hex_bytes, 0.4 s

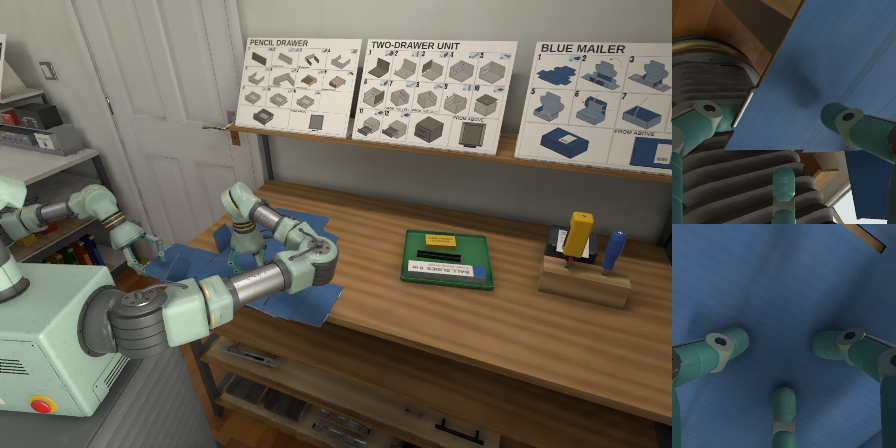R -271 722 901, 0 100 1, -38 1 -92, 51, tips 0 -37 146, 27 16 145, -28 16 145. L -586 715 929, 46 87 -20, 74 -25 63, 60, tips 0 38 146, 33 -20 146, -32 -19 146. Base. Camera 738, -2 53 84, 100 4 0

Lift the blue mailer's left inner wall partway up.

80080080080080080097E80080080080080080080080080053499F5857F27E3802949800800800800800800800800800800800800
